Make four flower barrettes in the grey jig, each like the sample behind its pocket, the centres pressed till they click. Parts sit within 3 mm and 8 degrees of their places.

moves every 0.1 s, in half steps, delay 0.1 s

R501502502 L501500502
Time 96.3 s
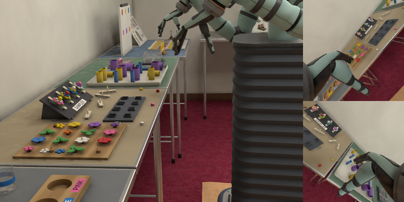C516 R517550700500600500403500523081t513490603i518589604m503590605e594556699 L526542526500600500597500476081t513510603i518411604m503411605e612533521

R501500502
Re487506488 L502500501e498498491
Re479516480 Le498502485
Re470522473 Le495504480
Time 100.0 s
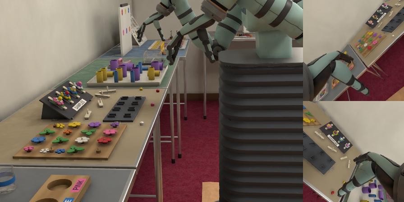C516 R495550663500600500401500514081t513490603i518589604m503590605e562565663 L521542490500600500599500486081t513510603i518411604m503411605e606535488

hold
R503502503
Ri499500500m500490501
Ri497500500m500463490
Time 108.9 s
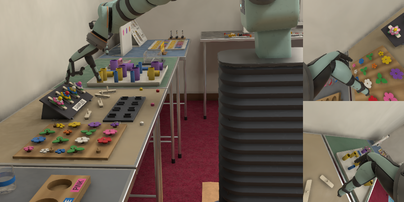C516 R443564687500600500473500596060t513489603i513588604m505537562e521501683 L442564545501600500598499518061t513511603i513411604m505464563e520494505

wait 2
R504500501 L504500501499500502500
Re498502499 L504498501e498500499
Le498504499
R504498501e495504509 Le498506499
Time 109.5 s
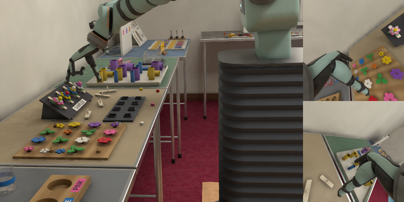C516 R443564687500600500473500596060t513489603i513588604m505537562e521501684 L442563545500600500598500518061t513511603i513411604m505464563e520494505

Re497504512 Le499506498
Re495506511 L501498502e497510497
Re494506513 Le497512495
Re494508515 Le497514495
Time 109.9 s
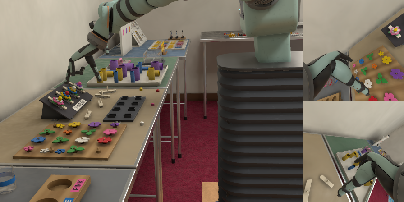C516 R443563687500600500473500596060t513489603i513588604m505537562e520502687 L442563545500600500598500518061t513511603i513411604m505464563e520496504

R504498501e494508515 Le497516495
Re494510515 Le498518493
Re493512517 Le498520493
Re491514516 Le498522493
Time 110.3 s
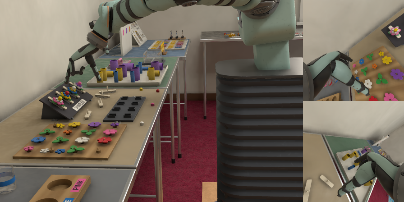C516 R443563687500600500473500596060t513489603i513588604m505537562e519504692 L442563545500600500598500518061t513511603i513411604m505464563e520500502

Re491514516 Le498524493
Re492514514 L502496501e498524493
R504498501e492518514 Le497526495
Re492520512 L504498501e497528495
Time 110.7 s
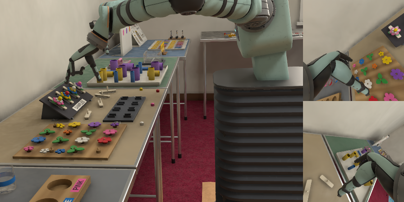C516 R443563687500600500473500596060t513489603i513588604m505537562e518507697 L442563545500600500598500518061t513511603i513411604m505464563e520505500

Re491518510 Le495528496
Re491518510 Le495530496
Re491522510 Le495534496
Re492520508 Le492534498
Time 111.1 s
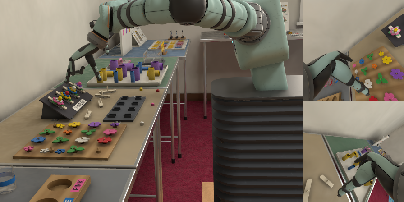C516 R444563687500600500473500596060t513489603i513588604m505537562e516511701 L442563545500600500598500518061t513511603i513411604m505464563e520511498

Re492520508 Le492534498
Re492522508 Le492536500
R504502501e490526506 Le490540499
Re491524504 L501502502e489536501
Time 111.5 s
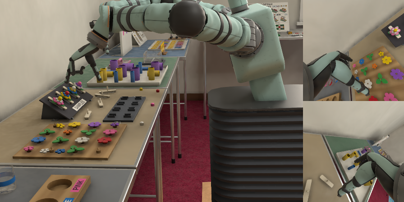C516 R444563687499600500473500596060t513489603i513588604m505537562e515515704 L442563545500600500598500518061t513511603i513411604m505464563e520519496

Re491520502 Le489532503
Re492520500 Le487532503
R501502502e492516500 L502502501e489526503
Re492514498 Le489522503
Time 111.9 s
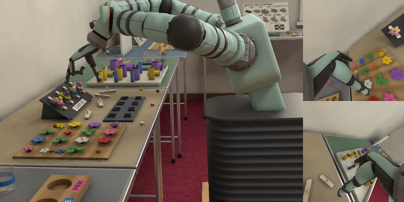C516 R444563687500600500473500596060t513489603i513588604m505537562e514520706 L442563545500600500598500518061t513511603i513411604m505464563e519527496

R504506501e490518497 Le486522504
Re493512496 Le488516505
R502506501
Re493510496 L502504501e491510504
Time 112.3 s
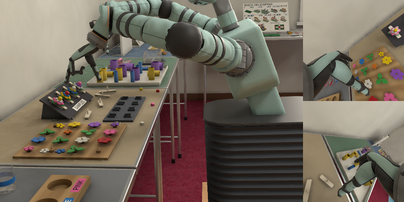C516 R444563687500600500473500596060t513489603i513588604m505537562e514522706 L442563545500600500598500518061t513511603i513411604m505464563e518531496

hold
hold
hold
hold
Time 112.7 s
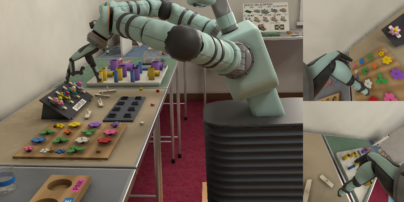C516 R444563687500600500473500596060t513489603i513588604m505537562e513523706 L442563545500600500598500518061t513511603i513411604m505464563e518532496

hold
R504524501t500502501i500498501
R504550501t500507501i500493499
R502582501498500499500t500510498i500488493
R502608501t500512494i500487488
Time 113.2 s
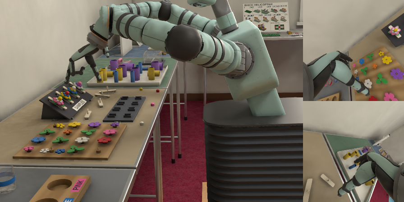C516 R444568687500600500473500596056t513491604i513584605m505537562e513525707 L442563545500600500598500518061t513511603i513411604m505464563e518532496

R502622499i500489488
R502620499i501490493
R502600499t496497492i501490497
R504574499i501495499
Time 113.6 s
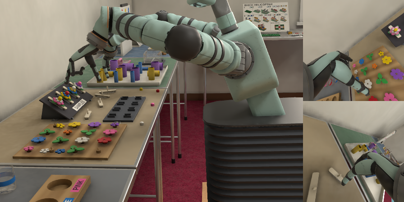C516 R444594687500600500473500596030t514509606i513567592m505537562e509537709 L442564545500600500598500518061t513511603i513411604m505464563e518533496

R504540501t499500488i501495500
R502514501t500507492
Rt501511495i500497500
Rt501510498
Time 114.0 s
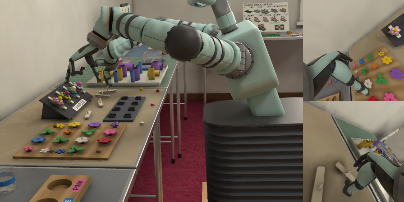C516 R444604687500600500473500596026t513509593i514560591m505537562e508542709 L442563545500600500598500518061t513511603i513411604m505464563e518532496

Rt501504499
Rt500502500
Rt500501500
R501500502i500498500
Rt500506498i501493498m500500498
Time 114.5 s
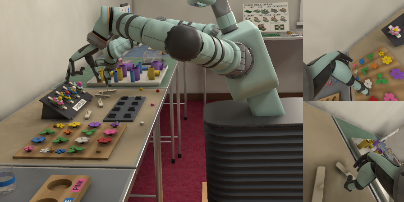C516 R444604687500600499473501596017t514518591i514558591m505537562e508542709 L442564545500600500598500518061t513511603i513411604m505464563e518533496

R502502501t500502500i500499500m501500500
Ri500502500m500500501
Ri499504501m500500501
R502510501
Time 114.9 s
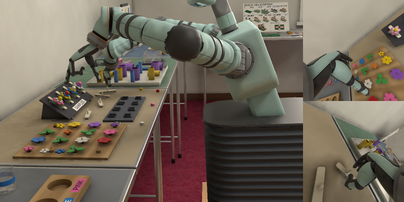C516 R443604687500600499473501596013t514521590i514556591m506537562e508542709 L442564545500600500598500518061t513511603i513411604m505464563e518533496

R503528503
R503538505502500501500
R501536502
R501526502t501505500i501495500
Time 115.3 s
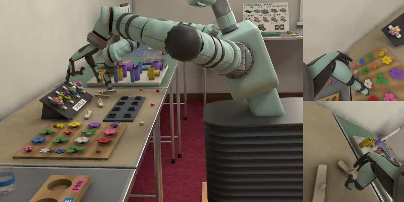C516 R443608687500600500473500596014t514521591i514558591m505537562e507545709 L442564545500600500598500518061t513511603i513411604m505464563e518533496

hold
R503504503i501495500
Ri500495500
Rt500501500i500495500
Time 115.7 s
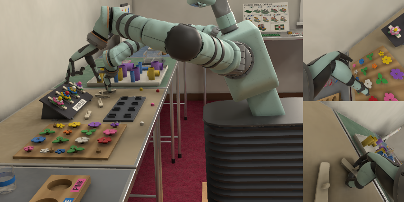C516 R443612687500600500473500596008t515525591i515554592m505537562e507547709 L442564545500600500598500518061t513511603i513411604m505464563e518533496

Rt500499500i500499500
Rt500502498i501497498m500500499
Rt500507496i501493496m500500497
Rt501510495i502490495
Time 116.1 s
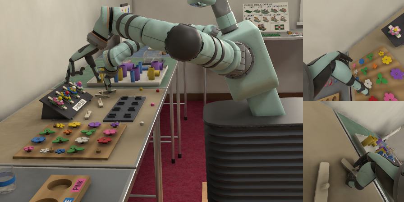C516 R443612687500600500473500596006t515525591i515551592m505537562e507547709 L442564545500600500598500518061t513511603i513411604m505464563e518533496

Rm500500497
R502496501t502511496i502490495m500500497
R502488501
R504480499500496500500m500500497
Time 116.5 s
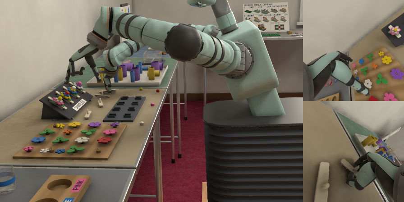C516 R443611687500600500473500596004t515526589i516549591m505537558e507547709 L442564545500600500598500518061t513511603i513411604m505464563e518533496

R508474494500486500500
R511474489500474500500
R516478481500460500500m500500498
R519486476500450500500
